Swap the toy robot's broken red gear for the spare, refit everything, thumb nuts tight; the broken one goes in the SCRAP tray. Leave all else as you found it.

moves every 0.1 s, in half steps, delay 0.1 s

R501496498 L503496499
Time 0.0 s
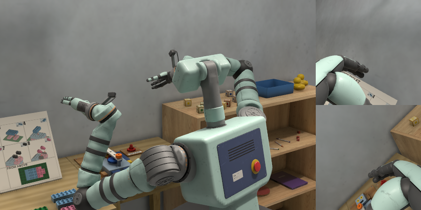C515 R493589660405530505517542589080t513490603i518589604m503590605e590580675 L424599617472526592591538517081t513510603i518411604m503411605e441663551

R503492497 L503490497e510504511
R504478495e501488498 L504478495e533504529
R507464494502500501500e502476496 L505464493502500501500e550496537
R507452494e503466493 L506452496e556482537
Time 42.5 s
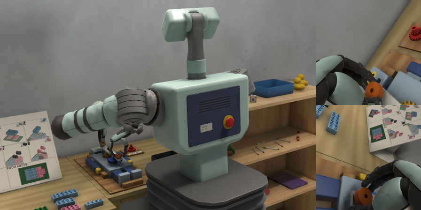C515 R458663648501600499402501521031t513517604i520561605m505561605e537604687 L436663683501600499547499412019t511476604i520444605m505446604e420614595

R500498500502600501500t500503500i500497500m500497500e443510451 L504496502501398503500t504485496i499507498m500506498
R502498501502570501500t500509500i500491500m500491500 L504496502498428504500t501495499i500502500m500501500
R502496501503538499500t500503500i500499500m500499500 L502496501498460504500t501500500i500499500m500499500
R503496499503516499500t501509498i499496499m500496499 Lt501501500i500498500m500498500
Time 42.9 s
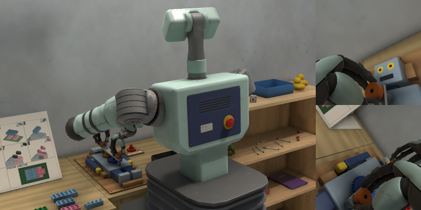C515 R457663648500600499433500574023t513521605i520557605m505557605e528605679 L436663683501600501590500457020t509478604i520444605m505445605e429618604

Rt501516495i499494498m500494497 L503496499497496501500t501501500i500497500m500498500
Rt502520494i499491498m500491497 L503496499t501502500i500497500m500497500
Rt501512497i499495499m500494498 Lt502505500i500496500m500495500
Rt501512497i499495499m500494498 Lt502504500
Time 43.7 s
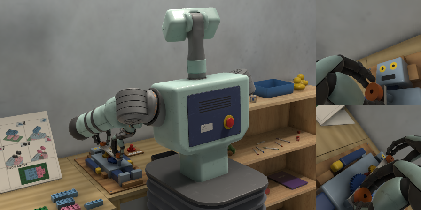C515 R457663648500600500432500573020t513523604i520556605m505556605e529606680 L436663684500600500590500456032t512483604i520439605m505439605e428618603

R503498499500420500500t500517495i499493498e545484543 L501498498500582500500
R503498499500402500500t500519494i499492498m499492497 L503498499500602500500
R503498499498394499500t500518494 L501498498500610500500
R503498499498394499500 L501496498501606498500
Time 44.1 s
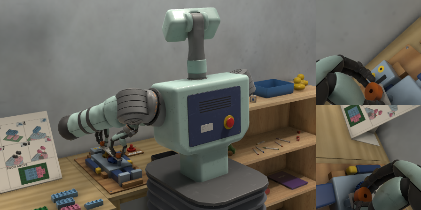C515 R457663648501600500402501520019t513524604i520555605m505556605e539601688 L436663684500600499545499411032t512483604i520439605m506439605e418613592

R503498499499404502500e503446512 L501496498501596498500
R502498501499414502500 L499496497501588498500
R499496502500416500500e496518494 L498494499501588498500
R500496500500412500500e497570486 L500494500501592498500
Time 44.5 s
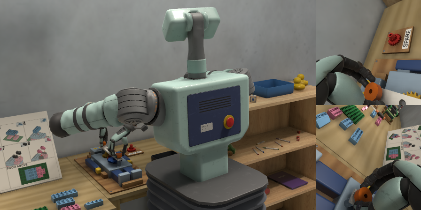C515 R457663648501600501413501451019t514524604i520555605m504556605e539595690 L436663683499600499475499403032t512483604i520439605m506439605e416609591

R502498501497404501500 L504496502501598498500
R503498499496398500500 L502498501500604500500
R503496497498408499500t499510497i499495498m500495498 L504496500501592498500t500495500i500505500m500504500
R502496496500440500500t500501500i500499500m500499500 L505494498501560498500t500489500i500510500m500510500
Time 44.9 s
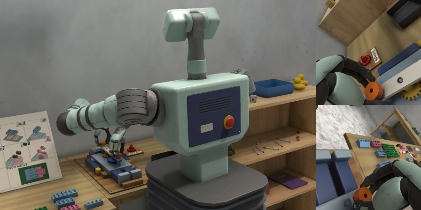C515 R457663648500600500466500406019t514524604i520556605m504556605e531606682 L435663684500600500416500445032t512483604i520439605m506439605e424611604

R502496496500472500500t500499500i500501500m500501500 L503494497502530501500t501496500i500502500m500501500
R503496497500494500500t500498500i500501500m500502500 L505496498501506503500t501490498i499503499m500503499
R505498498500510500500t499498500i500502500m500503500 L505496498499488502500t502484494i498506497m499504497
R503498497500526500500t499498500i500503500m500503500 L503496497499472502500t502481493i499508497m499507497
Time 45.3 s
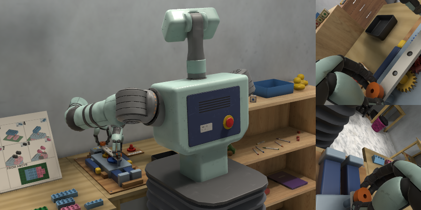C515 R457663648500600500484500401023t515521604i520557605m504558605e530606680 L436663684500600501408500461022t512478605i520444605m506443604e426610606

R503498499500550500500t499497500i500504500 L504496500499448502500t503480494i499509498m499508498
R504498502500580500500e545480541 L504496500500418500500
R506496501502596501500m500501500 L503494499500402500500
R504496500502594501500t499498500m501501500 L503496497500404500500
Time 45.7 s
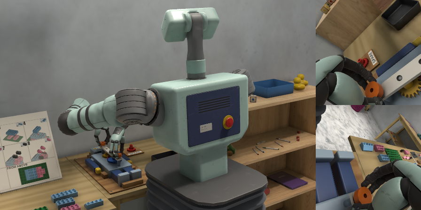C515 R457663648501600501441501420029t514519604i520561605m504560605e538601688 L435663684499600499436499423019t512476604i520444605m505445604e418610594

R504498500499586502500e508454517 L505496498501410498500i499510497
R503496497497586501500e512500507 L504496500501410498500
R503496497497590501500m500501500 L504498500500406500500
R503496499499598502500 L504496500499400502500
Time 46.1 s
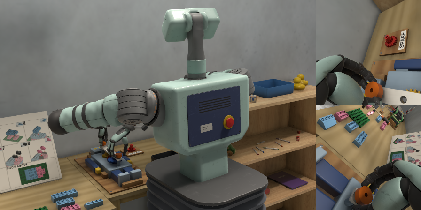C515 R458663648501600500403501474031t513517604i520561605m505561605e540598690 L436663683501600499500499400019t511476604i521444605m504445605e415608591

R502496501501604503500 L504496502501394503500
R499494502502608501500 L504496502501390503500
R500496500502608501500t500501500 L502496501499390502500
R500498500502586501500t500506500i500494500m500494500 L502496501499412502500
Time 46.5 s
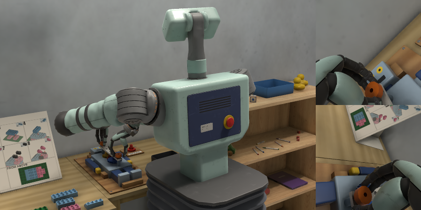C515 R457663648500600499413501550032t513517604i520561605m505562605e533606683 L436663683501600500572500431019t511476604i521445605m504445605e423612600

R502498501503552499500t500510500i500490500m500489500 L502496501499446502500
R502496501503524499500t500505500i500498500m500498500 L504494502499474502500
R503496499502502501500t501511497i499495498m500497498 L503490499
R503498499500484500500t502519494i498492497m500494497 L503484499497498501500
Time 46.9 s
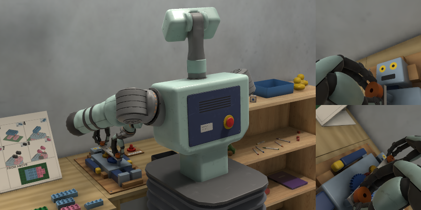C515 R457663648500600500435500576023t513522605i520557606m505557605e529607679 L436663683500600501592500460019t511476604i521445605m504445605e427614605

R502498501500470500500t502519494m500492497 L502480501
R502496501500446500500t502519493i499490497m500491497e528488532 L502484501497528501500e481486488
R503496499500416500500i499489497 L501492498500570500500e459484458
R503496499500398500500t501519494 L502496496500596500500
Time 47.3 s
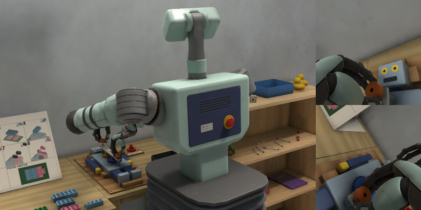C515 R457663648500600500414500551019t514524604i520557605m505556604e535605685 L436660684500600500585500447019t512476604i521444605m504445605e423611601

R503496497500392500500t501518494 L502496496500604500500
R503498497500396500500 L502496496500600500500
R503498499498404499500 L499496497500592500500t504482494i497510497
R502496501498410499500 L499496497501588498500
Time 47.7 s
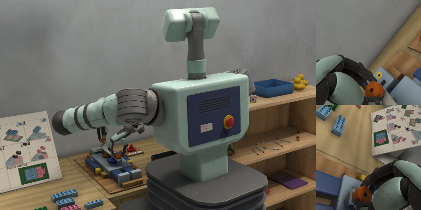C515 R458663648501600501403501475019t513524604i520557605m505556604e540596690 L436660684500600499526500403019t512476604i521444605m504445605e415608591

R502496501499410502500 L501496498501590498500
R503496499499406502500 L503496499500592500500
R503496499499400502500 L502496501500596500500
R503496499497398501500 L502496501501600498500
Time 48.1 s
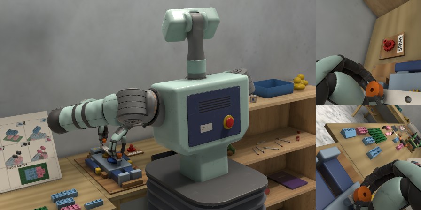C515 R457663648501600501442501419019t513524604i520557605m505556604e535603686 L436660683499600499459499409019t514476604i519444605m504446604e416607593

R503496497498424499500 L502496501501604498500
R503494497500458500500 L504496500500600500500
R505490498502476501500 L507494499500566500500t501482494m501506497
R505488498502480501500t500516495i499490498m500494498
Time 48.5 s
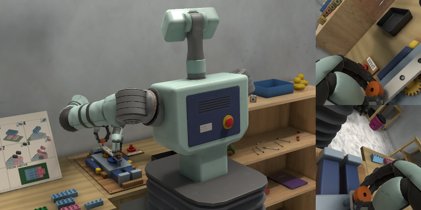C515 R457662648500600499487499401019t513524604i520556605m505556604e528605679 L435660684501600500408501460019t514476604i519444605m504446604e426608607

R503490497t500512497i499492499m500495499
Ri499492498
R503496499500500500500
Rt501513496 L503498499t500482494i499511497
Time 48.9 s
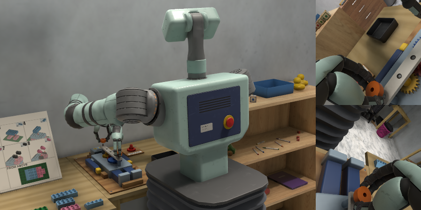C515 R457661648500600500494500400020t512523604i520556605m505556605e527604678 L436659683500600500407500464019t514476604i519444605m505446604e426608607

hold
hold
R505486498501504503500 L498484488506498502500
R509474499504512506500 L493476475510492507500
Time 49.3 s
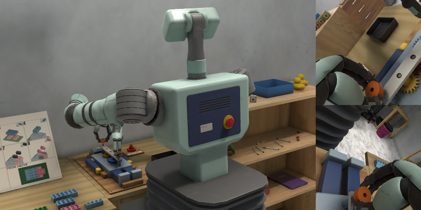C515 R457661648500600500493500400020t512523604i520556605m505556605e528604679 L436659684500600500407500464019t513476604i519444605m505445604e424608605

R521474502504522511500 L486484457518486510500
R532482507504528517500 L480494439523484512500
R539492510503532519500t502514496e572496550 L476504429524482510500
R542498509501534518500t502516495i499491497m500494497 L475512426525478508500
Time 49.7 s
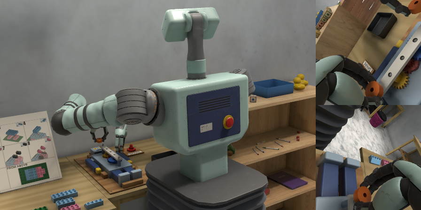C515 R462657649490599504476502403020t512523604i520556605m505556605e541602689 L431657674491599514411499454019t513476604i519444605m505445604e413611583

R540504508499532517500t502518494i498490497m500493497 L472518423522476505500
R537508509497532516500t502519494m500492497 L468522417515474500500
R535508511498534514500 L466524416505472493500
R535508509496534514500 L467528420495472487500
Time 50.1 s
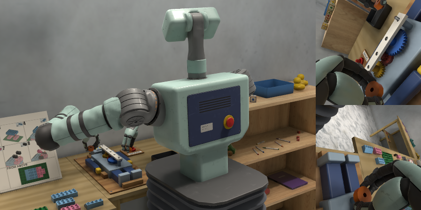C515 R469658651479597508452497413019t513524604i520556605m505555605e556603696 L423662656485596526422505438019t513476604i519444605m505445604e409613558

R535508509494534513500 L468532432487474486500
R533508510493534512500 L474540443481476483500
R533508510491536511500 L482550462477478482500
R533508510490536509500 L489558476477482483500
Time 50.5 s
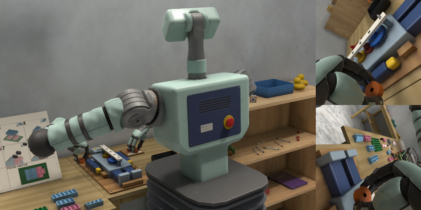C515 R476660653473596510431488429019t513524604i520556605m505555605e570609697 L416671642493599513436505423019t513476604i519444605m505445604e410613550

R533510510489536504500t502513496i499493498m499496498 L496554489481488489500
R531512509490536502500 L501546498487492494500
R531512509489536500500 L503534499494494498500
R529514508488536497500 L503522499
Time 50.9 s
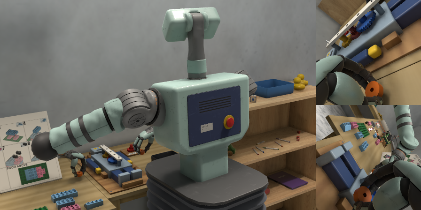C515 R483663655472596510415481452020t513524604i520557605m505556604e582620693 L415682640500600500444500417019t513476604i519444605m505445604e411618553

R527516507489536495500i499492498 L503510499
R527516507488534493500
R525518508489534491500
R523522508490534489500
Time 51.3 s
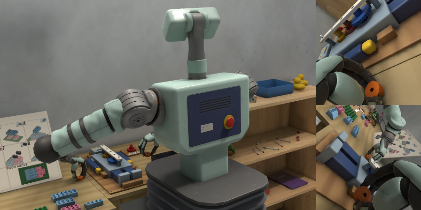C515 R489667657479598508404481478020t513524604i520557605m504556604e588628688 L415685640500600500444500417019t513476604i519444605m505445604e412619554

R519526506490534487500
R514528504490534487500
R510532502491534485500
R506536501492532483500
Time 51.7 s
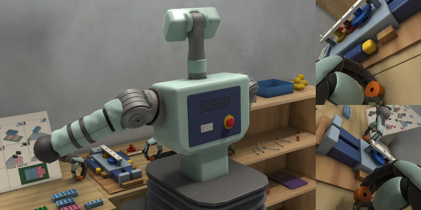C515 R493674658490599503401490505020t513524604i520557605m504556604e589635682 L415685640500600500444500417019t513476604i519444605m505445604e412619554

R502536501495526487500t501514496i499491498
R500534500496520489500t501516495i499490497m500494498
R503528499498512495500t501513497i499492498m501495499
R503522499
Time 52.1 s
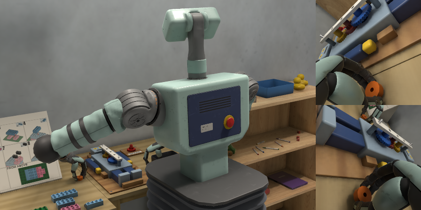C515 R493682659500600500403500524019t513524604i520557605m505556604e586640678 L415685640500600500444500417019t513476604i519444605m505445604e412619554

R503512499 Lt500483494
Rt501513496
hold
hold
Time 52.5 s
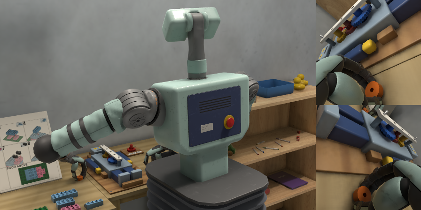C515 R493685659500600500403500524020t513524604i520557605m506556605e586641677 L415685640500600500444500417019t511476604i519444605m505445604e412619554

hold
R503496499500502500500t501510498i499494499m500496499 L503496499500502500500t502487496i499508498m500505498
Rt500503500i500498500m500499500 Lt501495499i500503499m500502499
R503496499500502500500t500499500i500501500m500501500 L502494501500502500500t500501500i500499500m500499500
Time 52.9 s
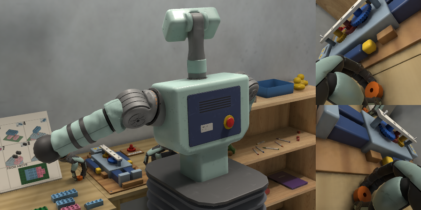C515 R493685659500600500403500525020t513524604i520557605m506556605e586641677 L415685640500600500444500417020t511476604i520444605m505445604e412619554

Rt500499500i500501500m500501500 L502494501500504500500t500501500i500498500m500499500
R501494498500502500500t500499500i500502500m500502500 L503494499t500502500i499498500m500498500
R501490498t500498500i500502500m500503500 L503488499t500502500i500498500m500498500
R503472499t500494500i500506500m500506500 L503468499502500501500t500506500i500495500m500494500
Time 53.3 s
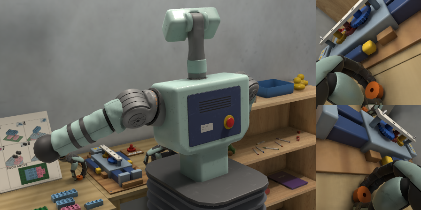C515 R493684658500600500404500526024t513521605i521559606m506558605e586641677 L415684640500600500442500418024t511479604i519442605m505443604e411618554

R502452501502500505500t500494500 L503448499505502504500t501506500i500495500
R496434505504500515500i499503500 L512436503514508508500t502505500i500496500m500496501e489466480
R492424509506498527500 L520430509524512515500m500498501
R480428515508498532500 L533436521527516518500
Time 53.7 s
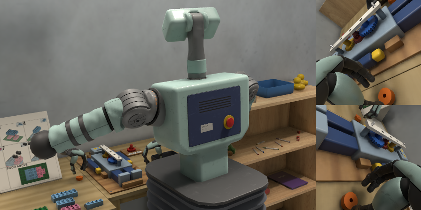C515 R492673659493600502404492526035t513516605i520564606m506564605e588639679 L417673641495600508439504421035t512484604i519437605m506437605e409611549

R471440522508498532500 L547446533524518519500
R462448527507498534500 L562456548517522516500
R459454530508498532500 L572462559507524509500
R465462526507500525500 L573466564491524501500
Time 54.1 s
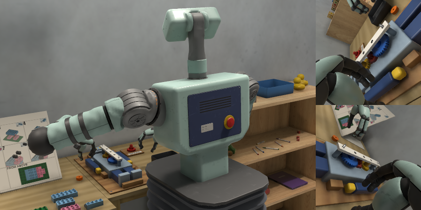C515 R484660665469595508408468523035t513516605i520563606m506564605e589638680 L428662650486596525427507432036t512485604i520437605m506437605e409611555

R474472519504500517500 L568472560479522493500
R487484510 L563482555474520489500
L555494550473516486500t500499500
L540516534477512488500t501495500i500502500m500502500
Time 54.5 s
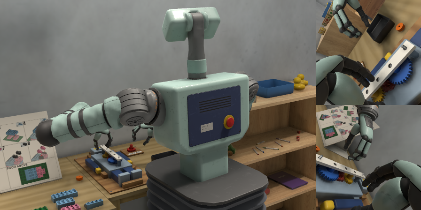C515 R479655669460591510412458522035t513516605i520563606m506564605e587638680 L442658662494599511417501444036t512485604i520437605m506437605e411610578

L524536519482510490500t500499500i500501500m500501500
L510536507t500495499i500503499m500503499
L503524499498500499500t500498500i500502500m500503500
L502512496t500493500i501507500m500508500
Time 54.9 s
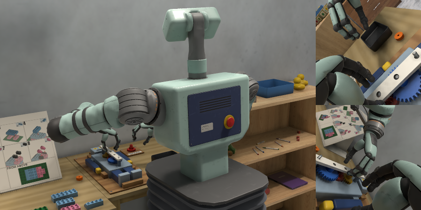C515 R479655669459591510412458522035t513516605i520563606m506564605e587638680 L447665666500600500414500449030t513481604i519439605m506439605e415614585

L501504498500500500500t500490501i501510501m500511501
Lt500497500i500504500m500503500
Lt500496499m500501499
Lt501488496i499503498m499504497
